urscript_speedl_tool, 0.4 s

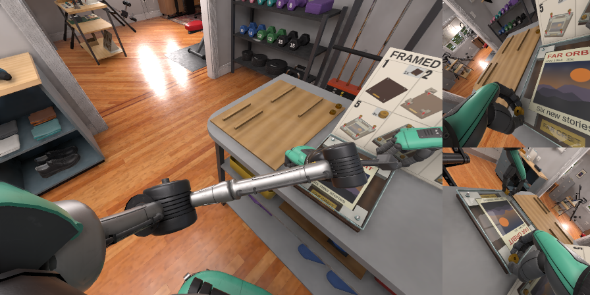R 484 451 313, 1 100 0, -92 1 40, 14, tips 16 33 124, 23 62 125, 6 62 124, -10 42 56, -22 42 51. L 210 451 282, 1 100 0, 3 0 -100, 14, tips 16 -32 124, 24 -61 125, 7 -61 124, -10 -43 56, -22 -42 51. Base. Head 19 42. Camera 1296, -3 75 66, 100 4 0

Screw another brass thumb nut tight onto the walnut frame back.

speedl(in_tool([0.002, 0.001, 0.000, 0.01, 0.01, 1.45]), a=5) # right
rq_move(255) # right
set_thumb([0.000, 0.000, 0.000]) # right
set_index([0.000, 0.000, 0.000]) # right
set_middle([0.000, 0.000, 0.000]) # right
set_ring([0.000, 0.000, 0.000]) # right
set_little([0.000, 0.000, 0.000]) # right
speedl(in_tool([-0.001, 0.000, -0.002, 0.00, 0.00, 1.46]), a=5) # left
rq_move(255) # left
set_thumb([0.000, 0.000, 0.000]) # left
set_index([0.000, 0.000, 0.000]) # left
set_middle([0.000, 0.000, 0.000]) # left
set_ring([0.000, 0.000, 0.000]) # left
set_little([0.000, 0.000, 0.000]) # left
set_base([0.000, 0.000, 0.000])
set_head([0.00, 0.00])
